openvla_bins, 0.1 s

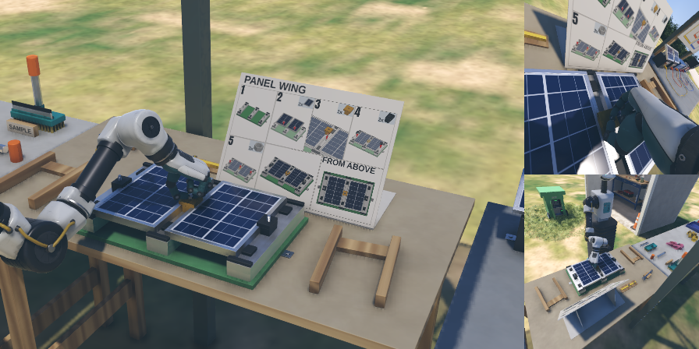R -159 58 1466, -3 88 47, 95 -12 29, 1, tips 18 35 105, 18 58 108, 6 43 65, -10 41 58, -21 40 52. Base. Camera 811, 2 -88 -47

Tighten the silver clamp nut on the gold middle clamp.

128 128 129 126 156 141 0 128 127 129 128 130 129 128 128 128 128 128 128 128 128 128 128 128 128
